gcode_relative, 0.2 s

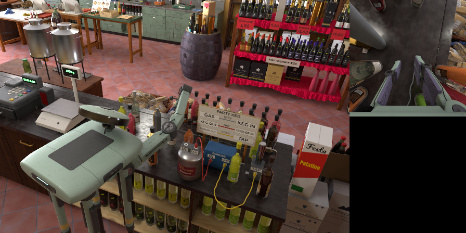R 868 67 198, -3 37 -93, 93 36 11, 33. Base. Camera -624 -906 1306, 71 46 -54, 56 -83 3

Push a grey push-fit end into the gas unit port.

G91 G1 X17.3 Y-3.8 Z-26.7 A-1.6 B-0.7 C-3.3 S32.9
